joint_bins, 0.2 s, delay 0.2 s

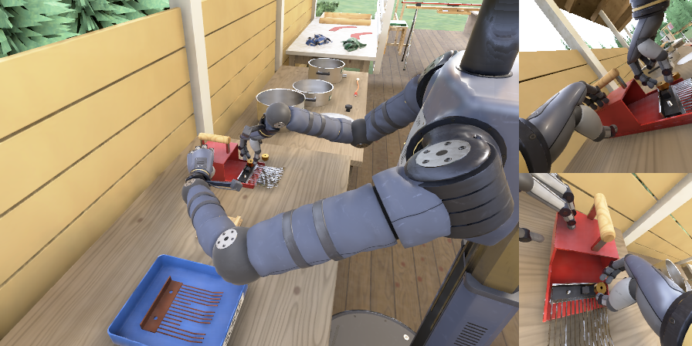R joints 34 26 -39 104 8 -95 60, 571 -188 48, 2 -1 -100, 92 -40 3, 26, tips 14 25 124, 23 66 125, 6 67 125, -10 43 56, -22 42 51. L joints 58 19 -78 62 -8 19 67, 656 -69 67, 35 -63 -69, -33 61 -72, 48, tips 15 -15 124, 21 -78 126, 4 -79 125, -13 -79 122, -28 -81 110. Torso joints 736. Base. Camera 157 630 628, 35 -74 -57, -91 -42 0

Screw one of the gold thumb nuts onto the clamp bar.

138 147 123 113 200 168 39 88 129 128 128 128 128 128 128 128 128 128 128 130 128 127 130 128 128 128 127 128 128 128 88 128 128 128 128 128 127 128 128 128 128 128 128 128 128 128 128 128 128 128
